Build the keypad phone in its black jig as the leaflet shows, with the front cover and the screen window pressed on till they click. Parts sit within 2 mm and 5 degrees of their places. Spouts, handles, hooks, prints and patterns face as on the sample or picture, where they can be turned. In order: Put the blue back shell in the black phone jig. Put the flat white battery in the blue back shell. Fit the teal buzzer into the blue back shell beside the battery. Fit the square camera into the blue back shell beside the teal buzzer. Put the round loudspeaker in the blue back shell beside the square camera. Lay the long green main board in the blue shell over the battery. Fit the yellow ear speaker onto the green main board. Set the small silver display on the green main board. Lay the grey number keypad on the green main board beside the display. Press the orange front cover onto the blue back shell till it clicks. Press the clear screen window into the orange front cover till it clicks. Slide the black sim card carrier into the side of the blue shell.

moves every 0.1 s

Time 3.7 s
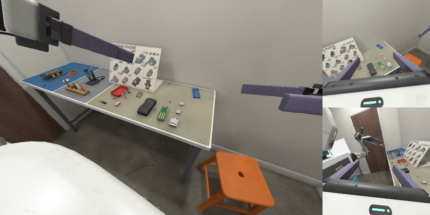C543 R547531295404507527527540587128e613574219 L469521331561550562571503429128e379543297 E529543

hold
R500498500 L500498500
R500492500e500492500 L500492500e500492500
R500484500e500484500 L500484500e500485500
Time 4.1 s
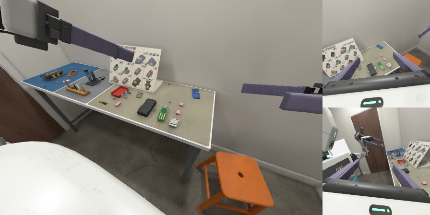C543 R547530295404507527527540587128e613575219 L469520331561550562571503429128e379544297 E529543

R500478500e500479501 L500478500e500478500
R500476500e501477502 L500476500e499475499
R500477500e501478501 L500477500e499476498
R500480500e500480500 L500480500e500479499
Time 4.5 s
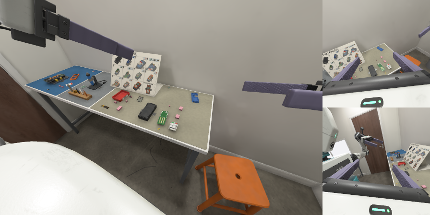C543 R547529295404507527527540587128e613574220 L469519331560550562571503429128e378542297 E529543

R500480500e500480500 L500480500e500480500
R500481500e500481500 L500481500e501482501
R500482500e500482499 L500482500e501483501
R500482500e500481500 L500481500e500482500
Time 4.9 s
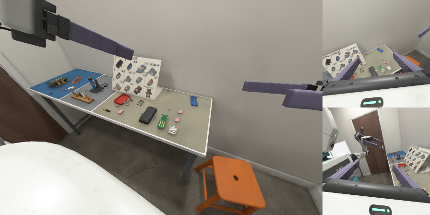C543 R547529295404507527527540587128e613574220 L469519331561550562571503429128e379542297 E529543

R500482500e499482499 L500482500e500482500
R500487500e499484497 L500487500e502488502
R500494500e499491497 L500494500
hold
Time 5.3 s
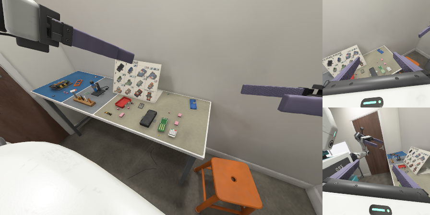C543 R547531295404507527527540587128e613574219 L469521331561550562571503429128e379544297 E529543

R500500500
hold
hold
hold
B500500504
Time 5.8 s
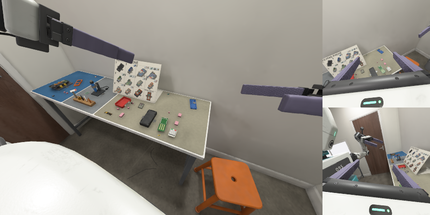C543 R547531295404507527527540587128e613574219 L469521331561550562571503429128e379544298 E529543

L500500500 B500500511
B500500519
B500500527
L499500500 B500500534
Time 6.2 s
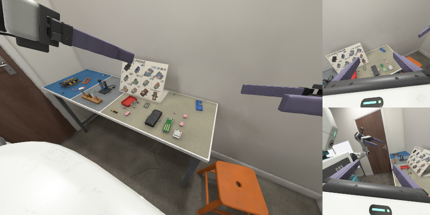C543 R547531295404507527527540587128e613574217 L469521331560550562571503429128e380544299 E529543

B500500542
R499500501 B500500549
B500500555
B500500560
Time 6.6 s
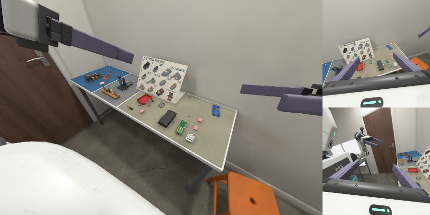C543 R547531295404507526527540587128e613574216 L469521331561550562571503429128e381544300 E529543

L499500500 B500500565
B500500570
B500500574
B500500577
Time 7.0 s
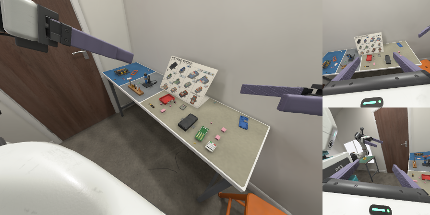C543 R547531295404507526527540587128e613574216 L468521331561550562571503429128e382544301 E529543

B500500579
B500500580
R499499500500500500500 B500500580
B500500580
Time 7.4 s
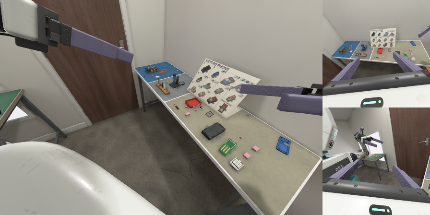C543 R547531295404507526527540588128e613574216 L468521331561550562570503429128e382544301 E529543

R500500500 B500500578
B500500576
B500500574
B500500570
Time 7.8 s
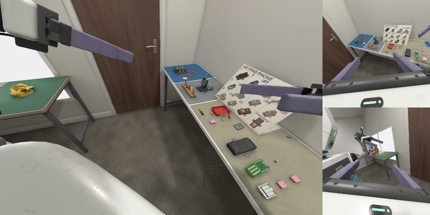C543 R547531295404507526527540588128e613574216 L468521331561550562570503429128e382544301 E529543

B500500566
B500500561
B500500555
B500500548
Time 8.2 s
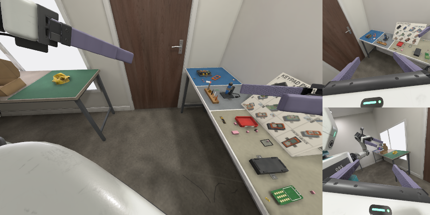C543 R547531295404507526527540588128e613574217 L468521331561550562570503429128e381544300 E529543

R501500499 L501500500 B500500542
B500500535
B500500527
B500500519
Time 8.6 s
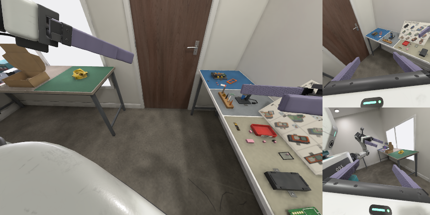C543 R547531295404507526527540587128e613574219 L469521331561550562571503429128e380544298 E529543

L501500500 B500500511
R501500500 B501500504
B506500500
B514500499
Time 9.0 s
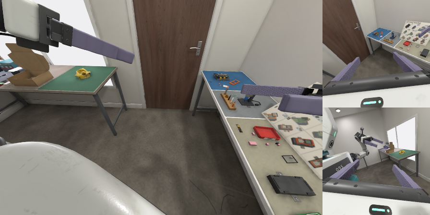C542 R547531295404507526527540588128e613574219 L469521331561549562571503429128e379544297 E529543

B523500500
B531500501
B539500501
L501500501 B546500500
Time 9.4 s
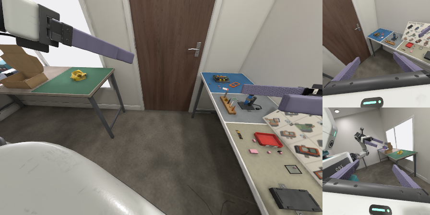C543 R547531295404507526527540587128e612574217 L469521331561549562571503429128e378544296 E529543

B552500500
B557500501
B561500501
B564500500
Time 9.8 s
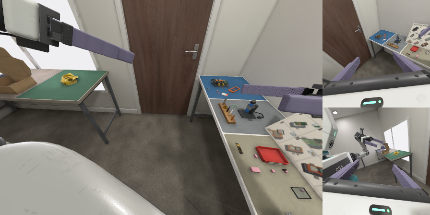C543 R547531295404507526527540587128e611574216 L469521331561550562571503429128e378544294 E529543

B567500500
B568500501
B568500501
B566500501
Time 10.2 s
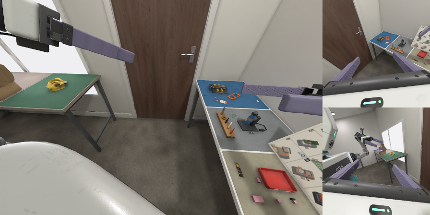C543 R547531295404507526527540587128e611574216 L469521331561550562571503429128e377544294 E529543

B564500501
B561500500
B557500500
B551500500
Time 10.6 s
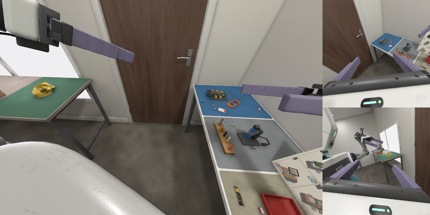C543 R547531295404507526527540587128e611574217 L469521331560550562571503429128e378544295 E529543

B545500501
B538500501
B531500500
B523500500
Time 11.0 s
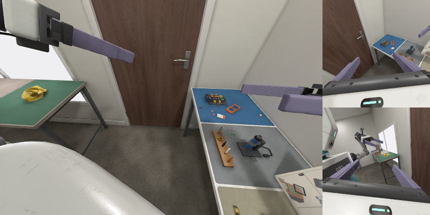C543 R547531295404507526527540587128e613574219 L469521331560550562571503429128e379544297 E529543

B515500500
hold
B500500496
B499500490
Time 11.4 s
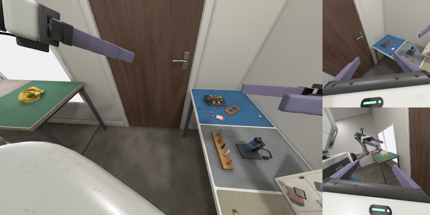C543 R547531295404507526527540588128e613574220 L469521331561550562571503429128e379544297 E529543

B500500482
B501500474
R501500500 B501500466
B500500459
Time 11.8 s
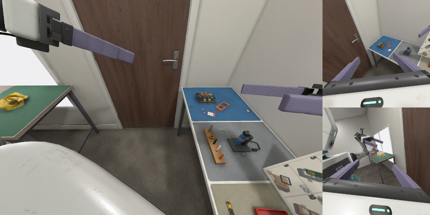C543 R547531295404507526527540587128e613574221 L469521331561550562571503429128e378544296 E529543

R501500499 L501500500 B500500452
B500500446
B500500441
B500500436
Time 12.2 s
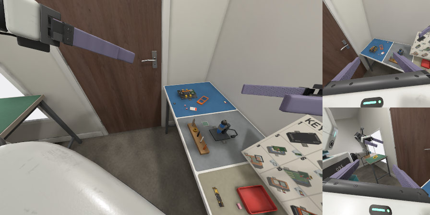C543 R547531295404507526527540587128e613574222 L469521331560550562571503429128e377543294 E529543

B500500431
R500500500500501500500 B500500427
L501500500 B500500424
B500500422
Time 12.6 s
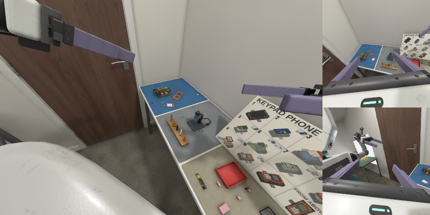C543 R547531295404507527528540587128e613574222 L469521331560550562571503429128e377543294 E529543

B500500421
B500500420
B500500419
B500500420
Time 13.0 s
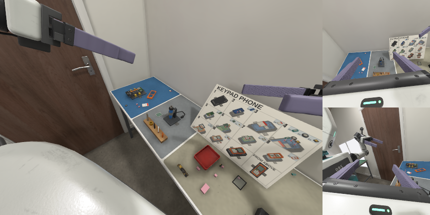C543 R547531295404507527528540587128e613574222 L469521331560550562571503429128e376543294 E529543

B500500422
B500500424
B500500427
B500500431
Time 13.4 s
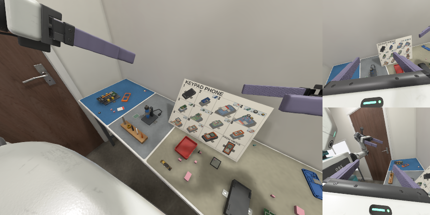C543 R547531295404507527528540587128e613574222 L469521331560550562571503429128e377543294 E529543

B500500436
B500500441
B500500446
B500500452
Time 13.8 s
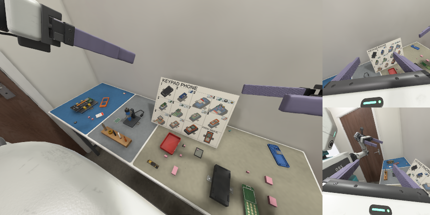C543 R547531295404507527528540587128e613574221 L469521331560550562571503429128e377543295 E529543

R500500500500499500500 L499500500 B500500459
B500500467
R499500500 B500500474
L499500499 B500500481
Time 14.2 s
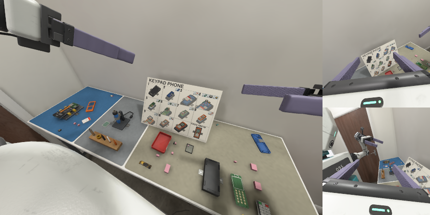C543 R547531295404507527527540587128e613574220 L469521331560550562571503429128e378543297 E529543

B500500489
R499500501 L499500500
hold
hold
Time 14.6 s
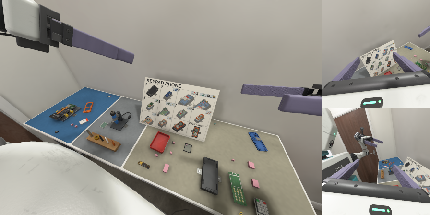C543 R547531295404507527527540587128e613574219 L469521331561550562571503429128e379544297 E529543

hold
R504503501500500498460
R507507503499501495460
R511512505497503488460
